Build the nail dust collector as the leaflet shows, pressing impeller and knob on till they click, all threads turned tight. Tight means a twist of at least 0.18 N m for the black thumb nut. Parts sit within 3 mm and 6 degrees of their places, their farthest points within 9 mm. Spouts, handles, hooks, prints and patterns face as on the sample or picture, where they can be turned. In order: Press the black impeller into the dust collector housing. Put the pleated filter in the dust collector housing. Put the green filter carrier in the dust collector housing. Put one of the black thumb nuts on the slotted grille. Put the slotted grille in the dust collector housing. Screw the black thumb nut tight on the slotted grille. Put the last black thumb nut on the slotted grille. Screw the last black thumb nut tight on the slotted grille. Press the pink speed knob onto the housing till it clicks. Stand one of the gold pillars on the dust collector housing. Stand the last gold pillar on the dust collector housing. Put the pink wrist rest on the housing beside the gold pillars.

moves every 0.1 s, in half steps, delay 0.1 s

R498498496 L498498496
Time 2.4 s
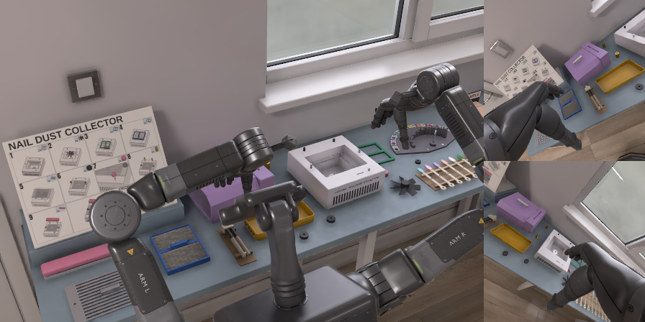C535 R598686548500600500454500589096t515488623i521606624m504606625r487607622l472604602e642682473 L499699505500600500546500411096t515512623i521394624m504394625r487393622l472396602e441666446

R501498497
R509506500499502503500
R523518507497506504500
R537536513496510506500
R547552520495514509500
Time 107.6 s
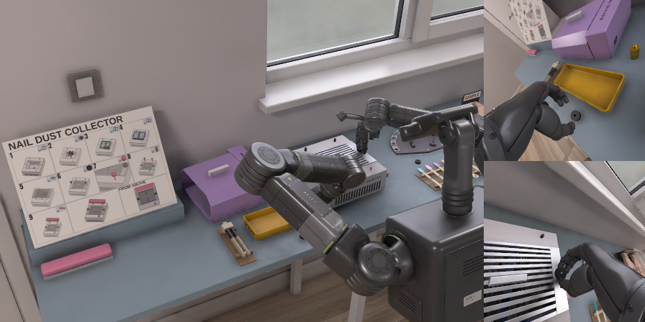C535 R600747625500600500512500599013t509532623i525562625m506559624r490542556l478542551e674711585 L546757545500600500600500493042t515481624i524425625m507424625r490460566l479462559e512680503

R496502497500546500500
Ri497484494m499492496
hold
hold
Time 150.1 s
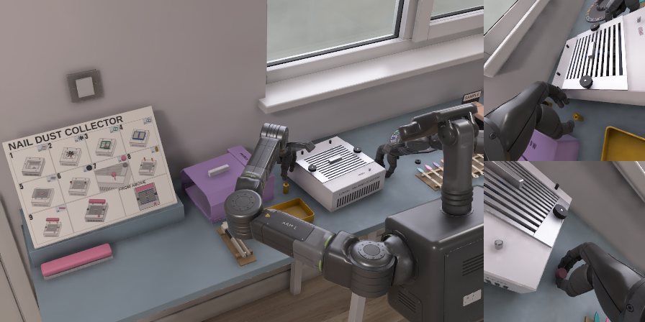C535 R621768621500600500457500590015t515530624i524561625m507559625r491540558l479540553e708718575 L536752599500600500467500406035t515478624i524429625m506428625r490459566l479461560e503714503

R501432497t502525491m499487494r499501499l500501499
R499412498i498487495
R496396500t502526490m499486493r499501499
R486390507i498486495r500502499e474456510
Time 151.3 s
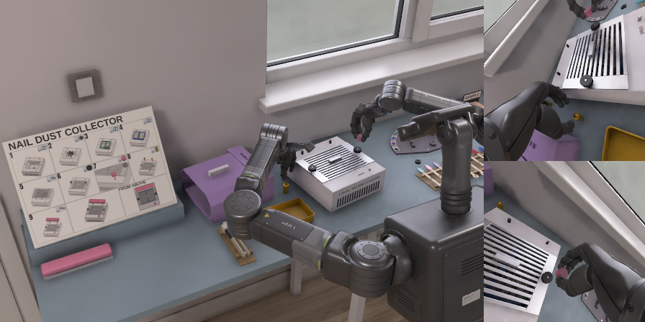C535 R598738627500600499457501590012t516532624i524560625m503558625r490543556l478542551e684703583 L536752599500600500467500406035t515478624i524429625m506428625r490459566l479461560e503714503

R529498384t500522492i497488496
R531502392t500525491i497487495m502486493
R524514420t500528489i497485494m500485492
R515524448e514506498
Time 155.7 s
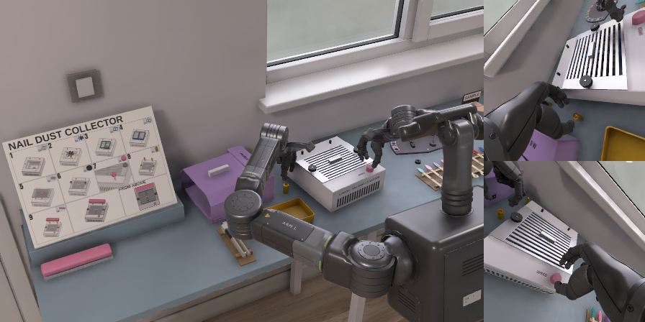C535 R601742602500600500457500590034t515522624i524572625m506571625r490541566l479540559e690705582 L536752599500600500467500406035t515478624i524429625m506428625r490459566l479461560e503714503

R498518505l500499501
R500518500
R502528499
R502534499
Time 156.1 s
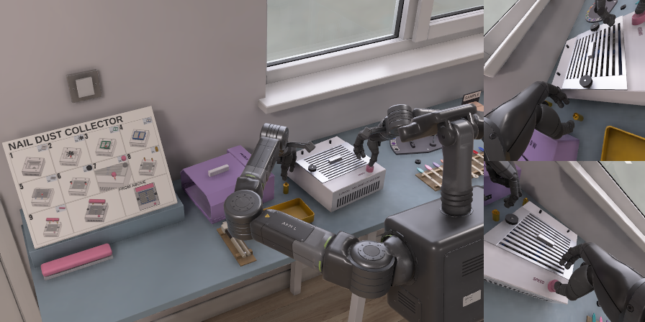C535 R599744605500600501457499590035t515521624i524571625m506571625r490541566l478539560e689705582 L536751599500600500467500406035t515478624i524429625m506428625r490459566l479461560e503714503

R502534499t501502501
hold
hold
Rt502503501
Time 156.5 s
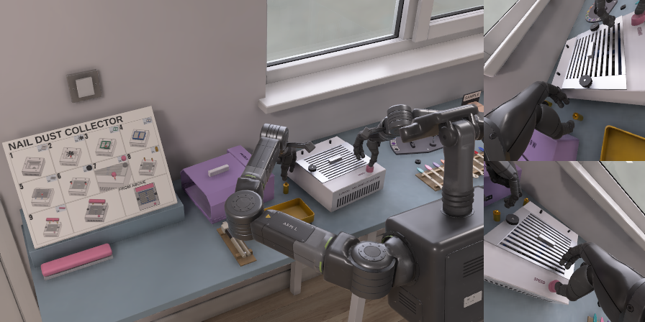C535 R599744604500600500456500590035t513521624i524571625m506571625r490541566l478539560e689705582 L536752599500600500467500406035t515478624i524429625m506428625r490459566l479461560e503714503

Rt503503501
R504524498
R504510498
R506496495t503503501
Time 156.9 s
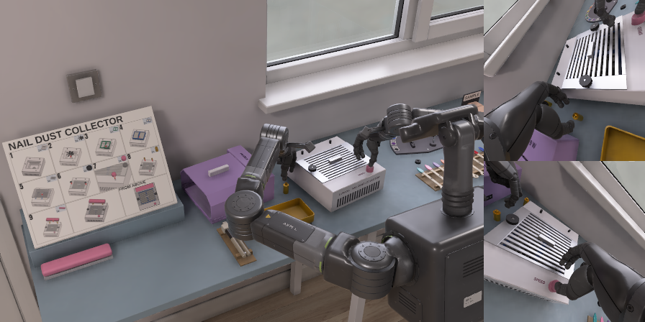C535 R599744605500600499456501590035t514521624i524571625m506571625r490541566l478539560e689705582 L536752599500600500467500406035t515478624i524429625m506428625r490459566l479461560e503714503

R510486484
R514480473t503503500
R516480464t500500499
R514486469t499499499
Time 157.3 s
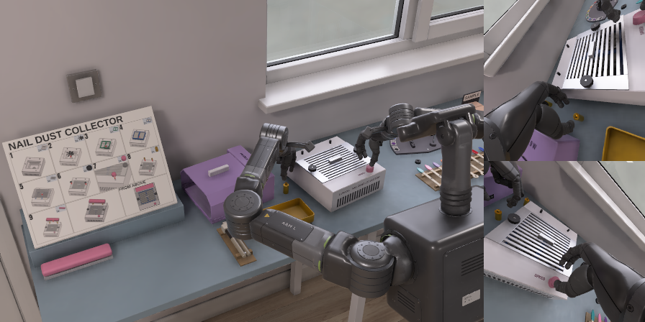C535 R601742602500600500457500590032t517524625i524571625m506571625r490541566l478539560e690704582 L536752599500600500467500406035t515478624i524429625m506428625r490459566l479461560e503714503

Rt498498499
R502498495
Rt499499500
hold
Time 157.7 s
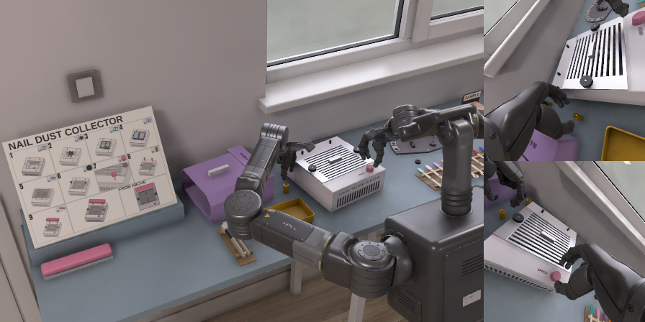C535 R602741599500600501457500590033t515523624i524571625m506571625r490541566l478539560e691704582 L536752599500600500467500406035t515478624i524429625m506428625r490459566l479461560e503714503

hold
hold
hold
R501500497
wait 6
L499520498
L499542498
L499556498
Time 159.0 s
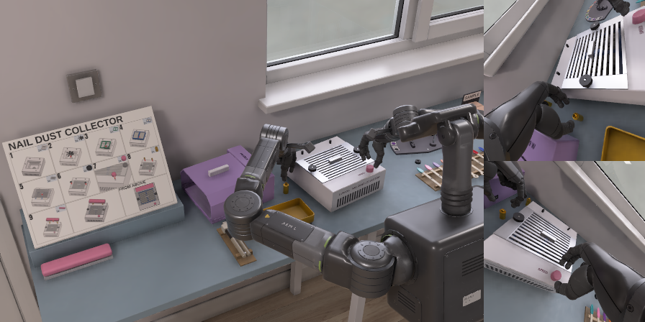C535 R602741599500600501457500590034t515522624i524571625m506571625r490541566l478539560e692704582 L536754599500600500467500406035t515478624i524429625m506428625r490459566l479461560e503715503

L499550498
L499542498
L501530497
L501516497
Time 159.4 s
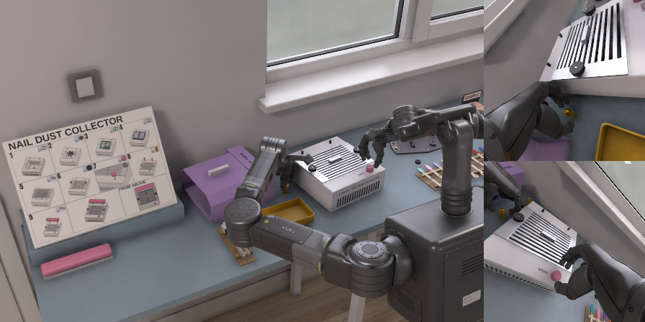C535 R602741599500600500457500590034t515522624i524571625m506571625r490541566l478539560e692704582 L536764599500600500467500406035t515478624i524429625m506428625r490459566l479461560e503720502

Le501496502
hold
hold
hold
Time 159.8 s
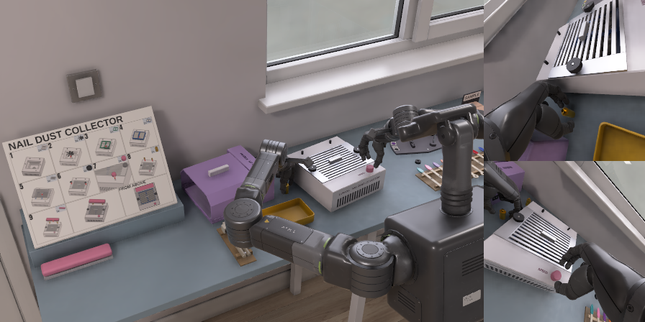C535 R602741599500600501457500590034t515522624i524571625m506571625r490541566l478539560e692704582 L536765599500600500467500406035t515478624i524429625m506428625r490459566l479461560e503720502

hold
hold
L500496500
hold
L502496499
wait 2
Lt500496500i500505500m500505500
hold
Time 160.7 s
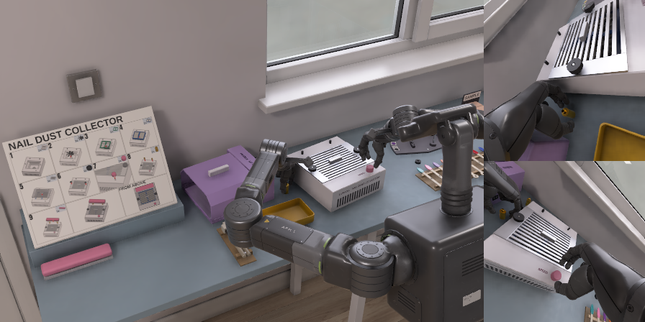C535 R602741599500600500457500590034t515522624i524571625m506571625r490541566l478539560e692704582 L536765599500600500467500406035t515478624i524429625m506428625r490459566l479461560e503720502

Lt500496500i500505500m500505500
Lt500496500i500505500m500505500
Li500505500m500505500
Lt500497500i500505500m500505500
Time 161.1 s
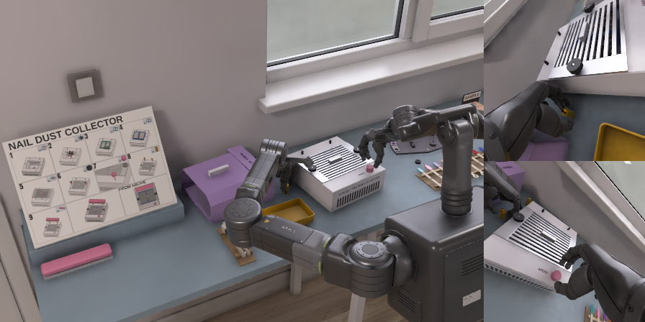C535 R602741599500600500457500590034t515522624i524571625m506571625r490541566l478539560e692704582 L536765599500600500467500406025t515474624i524435625m506434625r490459566l479461560e503720502

Lt500496500i500505500m500505500
Li500505500m500505500
Lt500496500i500505500m500505500
Lt500496500i500506500m500506500
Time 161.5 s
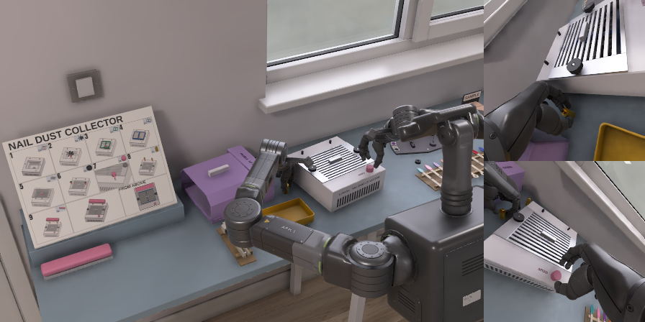C535 R602741599500600500457500590034t515522624i524571625m506571625r490541566l478539560e692704582 L536765599500600500467500406014t515470624i524441626m506440626r490459566l479461560e503720502

Lt500499500i500501500m500501500
Lt500493498i499503498m500503498r500500499l500500499
Lt501485495i498506497m499506496r500500497l500500497
Lt502480493i498509496m499508495
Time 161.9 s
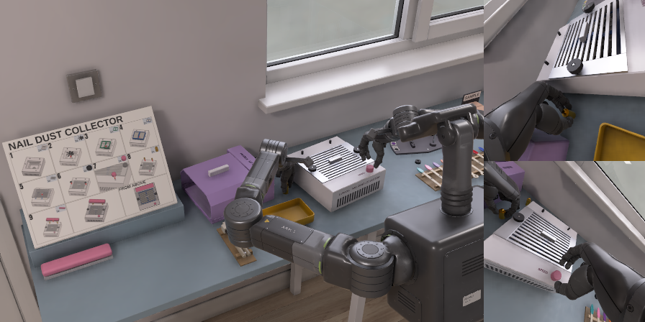C535 R602741599500600500457500590034t515522624i524571625m506571625r490541566l478539560e692704582 L536765599500600500467500406012t515470625i524443626m506443626r490459566l479461560e503720502

Lt502482494r500500497
Li498510496m500509496r500500497l501500498
Ll501499498
Lm500508497r500500497l501499498
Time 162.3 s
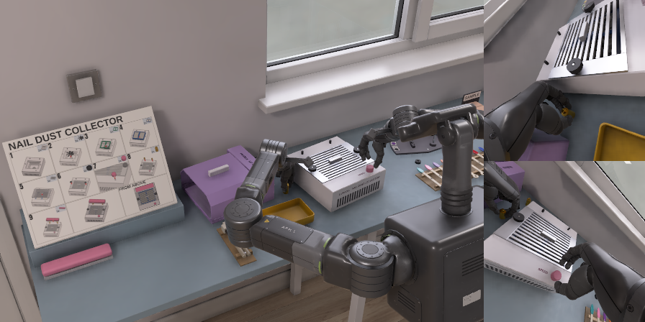C535 R602741599500600500457500590034t515522624i524571625m506571625r490541566l478539560e692704582 L536765599500600500467500406009t515467624i524443625m506444625r490460562l479461556e503720502

Lr500500497l500500498
R500494500 L500494500
R499476507 L501478497t501483494r500499497l500500498
R497460521 L501460497500498500500
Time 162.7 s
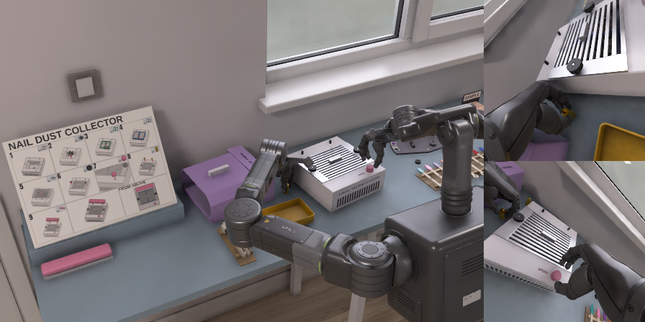C535 R602741599500600500457500590034t515522624i524571625m506571625r490541566l478539560e692704582 L536765599500600500467500406009t516468624i524443625m506444625r490460559l479460554e503720502

R491462555e485482501 L501438497500490500500
R486478587 L500426500500480500500r500499498l500499499
R493492605 L502412504500472500500
R505496595 L500410509500466500500
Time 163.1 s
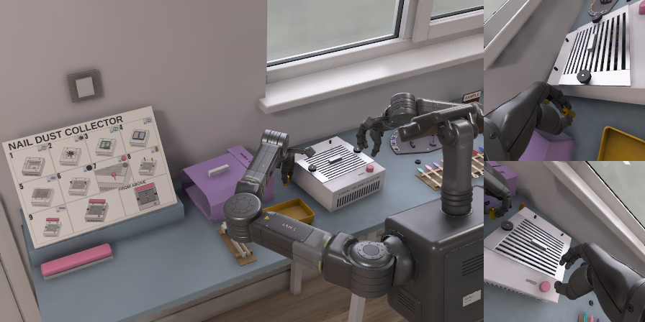C535 R600735608500600500457500590034t515522624i524571625m506571625r490541566l478539560e689701582 L536755599500600500473500404009t515467624i524443625m506444625r490459557l479460552e503715502

R531498527 L499420525500462500500r499499499l500499499
R556498455 L495436545501460502500
R569498407501500502500e578502478 L494460567501460502500
R566496402e568496476 L494480580501462502500
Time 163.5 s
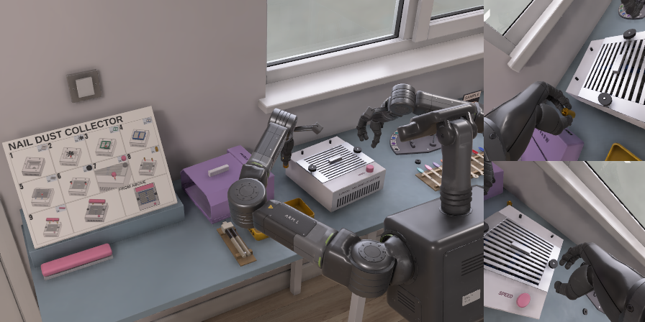C535 R605735616500600500456500590034t515522624i524571625m506571625r490541566l478539560e693703581 L535740604500600500497500400009t515467624i524443625m506444625r490458556l478458551e507706507

R553498415e552496479 L507494583500462500500
R538500435e537498485 L526500572500462500500
R520500464e516500492 L552498553501462502500
L569498533501464502500
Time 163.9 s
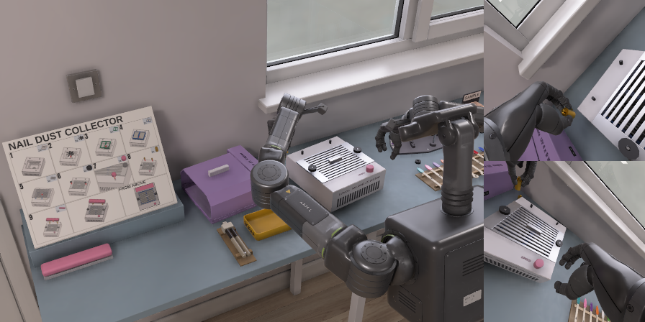C535 R615735600499600501457499590034t515522624i524571625m506571625r490541566l478539560e705702577 L537738619500600499523499403009t515467624i524443625m506444625r490457556l478458551e521703520

R502498495 L569498516501470502500
L554500507500478500500e547490524
R498496496 L531496501
L513496498502496499500
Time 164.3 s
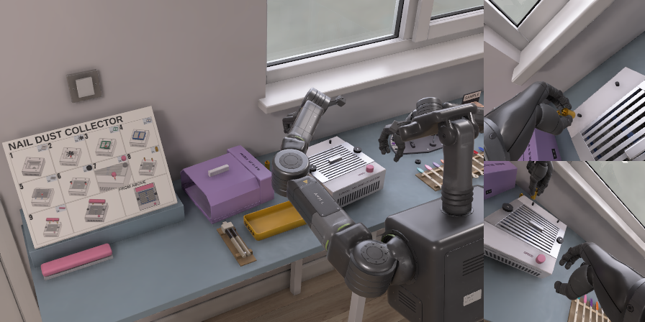C535 R617735598500600500457500590034t515522624i524571625m506571625r490541566l478539560e706702576 L549738624499600499542500409009t515467624i524443625m506444625r490457556l478458551e533700527

hold
hold
hold
hold
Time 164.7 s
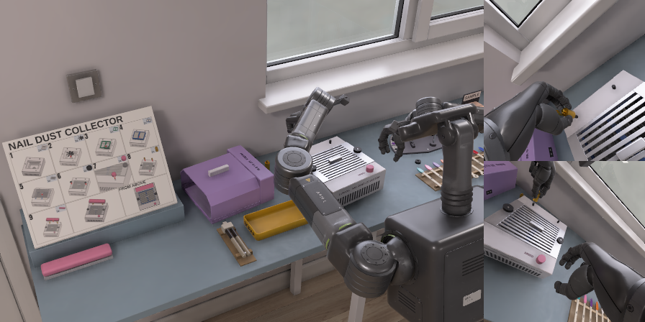C535 R616735598500600500457500590034t515522624i524571625m506571625r490541566l478539560e705702576 L551738624500600500544500410009t515467624i524443625m506444625r490457556l478458551e534700528

hold
hold
L498498496
hold
hold
L500498496
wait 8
L500506496502500504500
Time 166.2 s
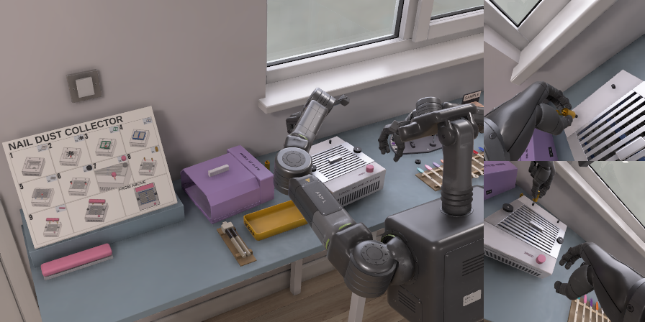C535 R617735598500600500457500590034t515522624i524571625m506571625r490541566l478539560e705702576 L551738624500600500544500410009t515467624i524443625m506444625r490457556l478458551e533700528

L500516496503500505500
L500520496503500505500
L499516498
L499512498
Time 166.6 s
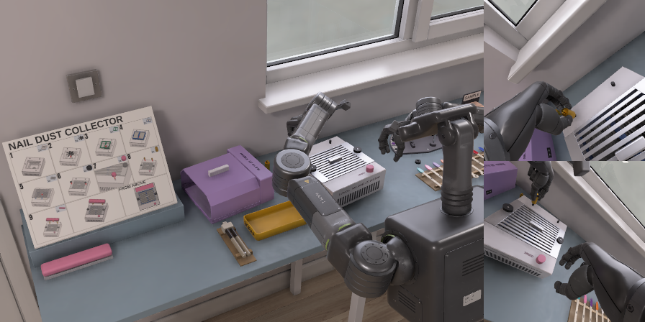C535 R616735598500600500457500590034t515522624i524571625m506571625r490541566l478539560e705702576 L551741624497600501544503410009t515467624i524443625m506444625r490457556l478458551e533701527

L499510498
L500508496
hold
hold
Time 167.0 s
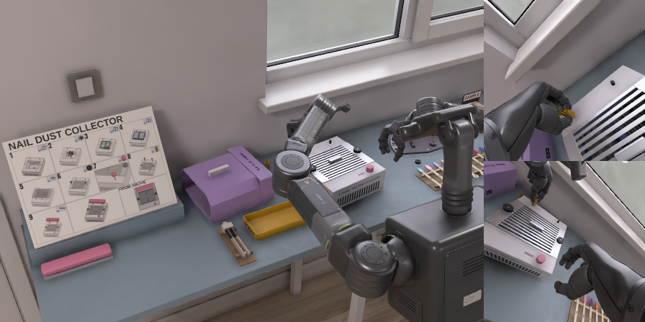C535 R617735598500600500457500590034t515522624i524571625m506571625r490541566l478539560e705702576 L551742624497600502544503410009t515467624i524443625m506444625r490457556l478458551e533702527

hold
L499510498
L499516498
L501522497
L500524496
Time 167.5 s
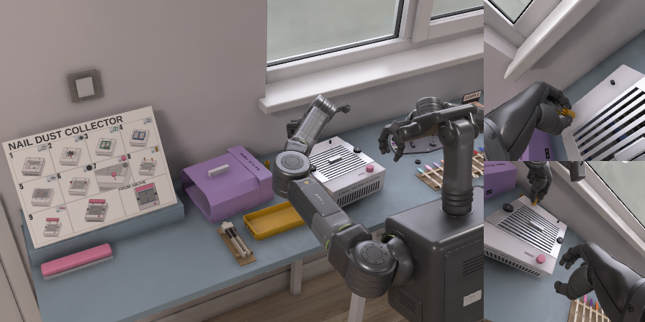C535 R617735598500600500457500590034t515522624i524571625m506571625r490541566l478539560e705702576 L551743624497600502544503410009t515467624i524443625m506444625r490457556l478458551e532703527

hold
hold
hold
L499506498t500491498i499505499m500504499
L499498498t500499500i500500501m500500501
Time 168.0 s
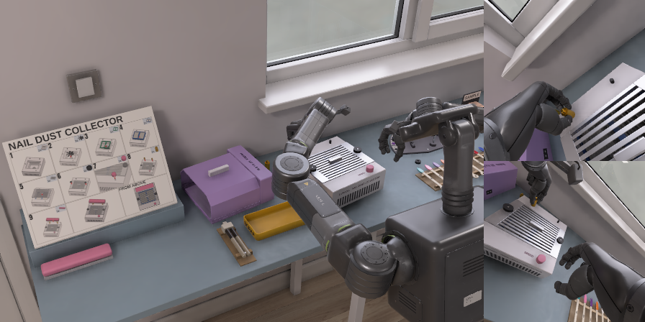C535 R617735598500600500457500590034t515522624i524571625m506571625r490541566l478539560e705702576 L551745624497600502544503410008t515467624i524443625m506444625r490457556l478458551e532703527

Lt500501500i500499500m500499500
L500498496t500501500i500498500m500498500
Lt500501499i500498499m500497499
Lt500502500i500497500m500497500
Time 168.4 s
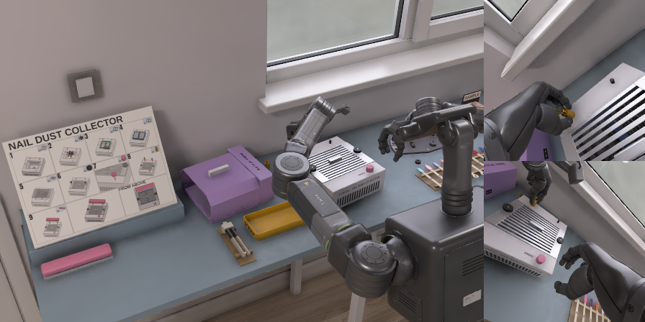C535 R616735598500600500456500590034t515522624i524571625m506571625r490541566l478539560e705702577 L551745624497600501544503410013t515470624i525442625m506443625r490457556l478458551e532703528

Lt500508500i500489500m500488500r500500503l500501503
Li499489500m500488500r500501503
Lt500505500m500491500r500502507l501502506
L499498498i499497500r500501504l500501503
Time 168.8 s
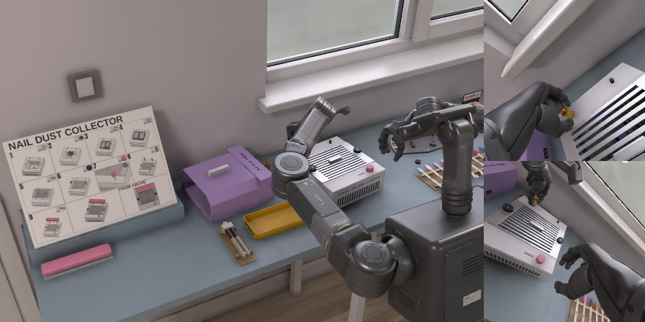C535 R617735598500600500457500590034t515522624i524571625m506571625r490541566l478539560e705702576 L551745624497600501544503410028t515476624i525433625m506432625r490458558l478459553e532703527

Ll500500503
L499488498r500500502l500500502
L501468497
L501448497r500500502
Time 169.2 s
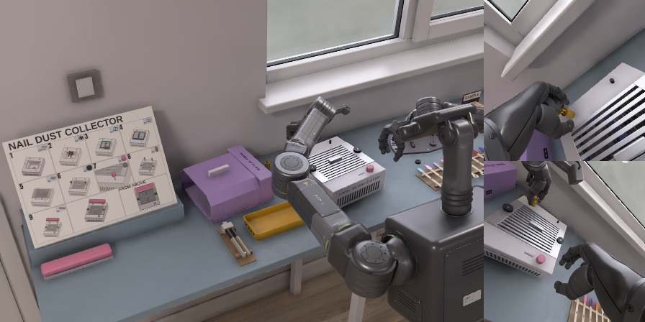C535 R617735598500600500457500590034t515522624i524571625m506571625r490541566l478539560e705702576 L551744624497600501544503410033t515477624i524430625m506429625r490459562l478460557e532703527

L500438496r500500502l501500501e514468502
L478442491e500470496
L445456482r500500502e476478483
L409476472r500501501l500501501
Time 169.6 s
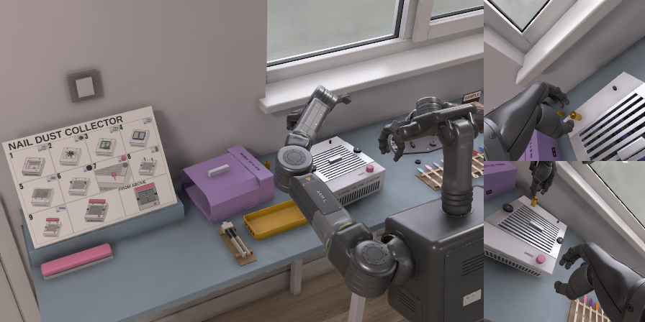C535 R617735598500600500457500590034t515522624i524571625m506571625r490541566l478539560e705702576 L550734624497600501543503410033t515477624i524430625m506429625r490459565l478460559e533697527

L392488465499500498500
L384496462
L382498461l501500500
L384498462e448504456
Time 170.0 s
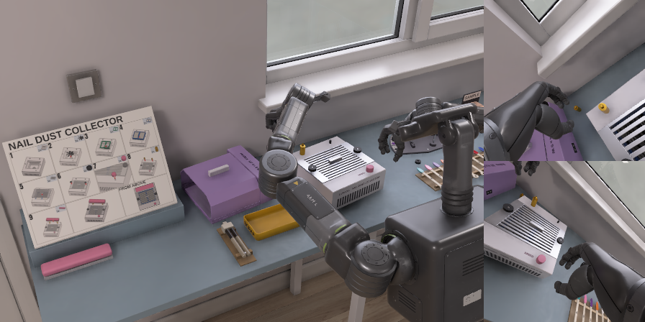C535 R616735598500600500457500590034t515522624i524571625m506571625r490541566l478539560e705702576 L531731619497600501544502410033t515477624i524430625m506429625r490460566l478461560e522697520

L382498461
L389498453499500498500
L396498441
L412498422
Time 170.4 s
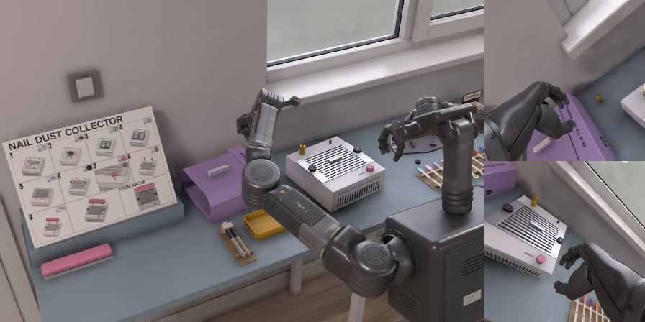C535 R616735598500600500457500590034t515522624i524571625m506571625r490541566l478539560e706702576 L509731612498600501544502410033t515477624i524430625m506429625r490460566l479461559e512699511

L435498405
L458498389e435508396
L479496382499500498500e443504394
L491498378e451508388
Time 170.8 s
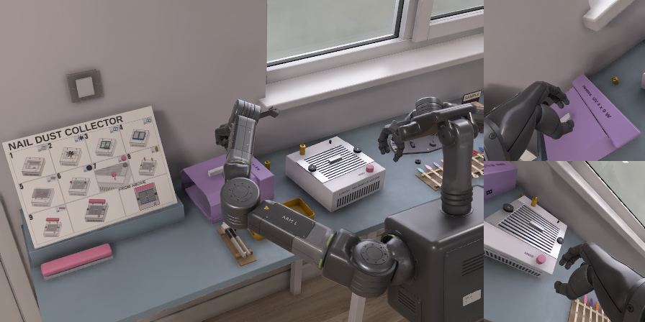C535 R616735598500600500457500590034t515522624i524571625m506571625r490541566l478539560e706702576 L495731595498600501544502410033t515477624i524430625m506429625r490460566l479461559e499701495

L497498377e460510388
L498498379
L499496381
L499504401498502496500
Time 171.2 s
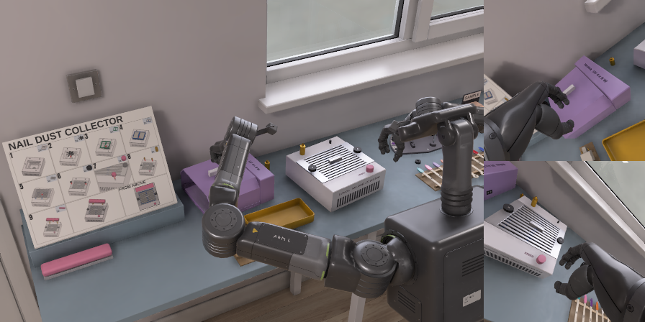C535 R616735598500600500457500590034t515522624i524571625m506571625r490541566l478539560e705702576 L493731571499600501544501410033t515477624i524430625m506429625r490460566l479461559e490702473

L500518431
L501526464
L502516486
hold
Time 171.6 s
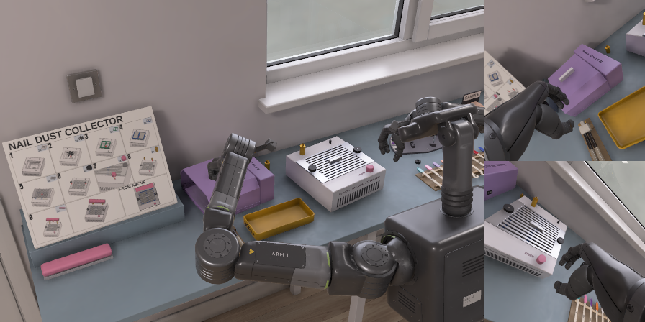C535 R616735598500600500457500590034t515522624i524571625m506571625r490541566l478539560e705702576 L492734556500600500543500410033t515477624i524430625m506429625r490460566l479461559e488706459

hold
L502496499
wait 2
L503496501
hold
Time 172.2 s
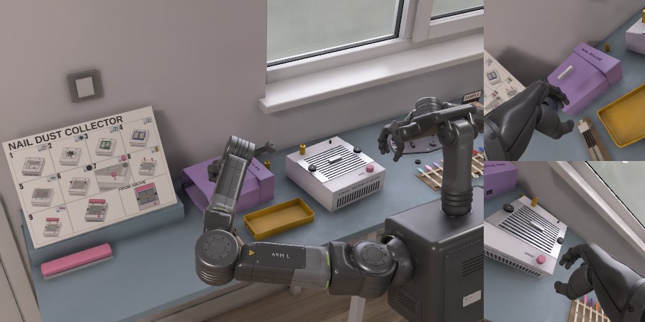C535 R616735598500600500457500590034t515522624i524571625m506571625r490541566l478539560e705702576 L492735556500600500543500410033t515477624i524430625m506429625r490460566l479461559e488706458

hold
hold
B501501500
B506507500
B515519501
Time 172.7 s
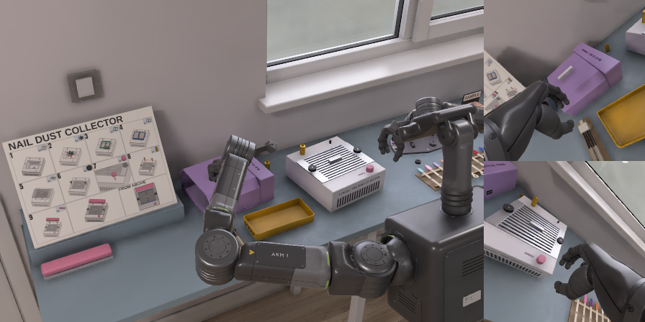C535 R616735598500600500457500590034t515522624i524571625m506571625r490541566l478539560e705702576 L492735556500600500543500410033t515477624i524430625m506429625r490460566l479461559e488706459

B525532502
R489500501499500498500 L489506501 B532540503
R490500498 B533541504
B529536503
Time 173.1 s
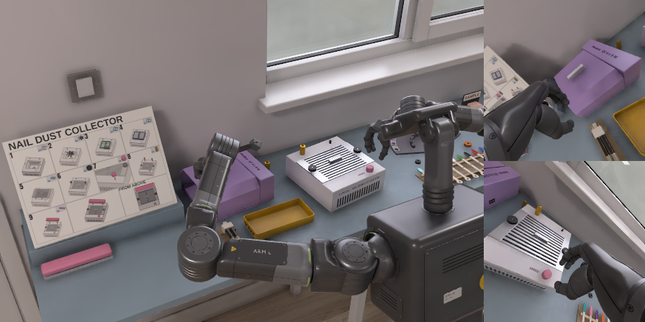C535 R602735601500600500456500590034t515522624i524571625m506571625r490541566l478539560e691702580 L478735559500600500543500410033t515477624i524430625m506429625r490460566l479461559e474706461

B520525502
R512494497 B509511500
hold
hold
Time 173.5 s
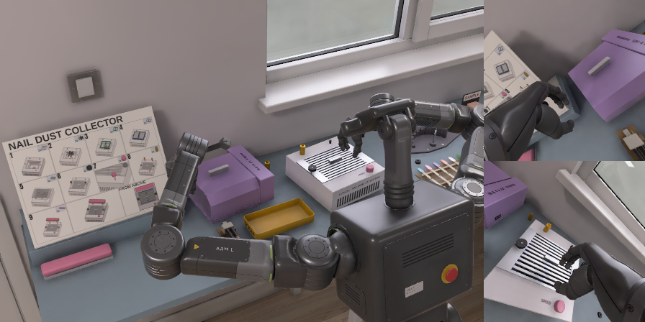C535 R586735605501600500456501590034t515522624i524571625m506571625r490541566l478539560e677702584 L462735562501600500544500410033t515477624i524430625m506429625r490460566l479461559e460706463

hold
hold
hold
hold
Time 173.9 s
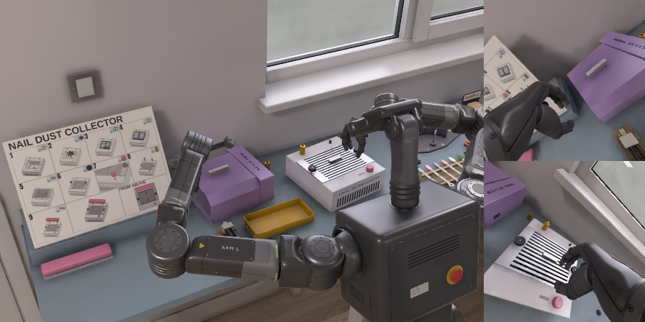C535 R588735604500600500456500590034t515522624i524571625m506571625r490541566l478539560e677702584 L464735561500600500544500410033t515477624i524430625m506429625r490460566l479461559e461706464

hold
hold
hold
hold
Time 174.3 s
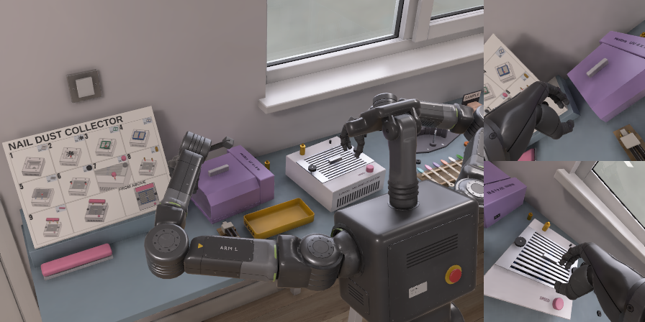C535 R588735604500600500456500590034t515522624i524571625m506571625r490541566l478539560e677702584 L464735562500600500544500410033t515477624i524430625m506429625r490460566l479461559e461706464

R496494511t500499500i500501500 L483498488503500501500t500504500i500496500m500496500
R485492516 L462500476504500503500t500509500i500490500m500491500
R460498495 L435502460506500504500t500512500i500488500m500488500
R431510462 L417502451508500503500i500491500
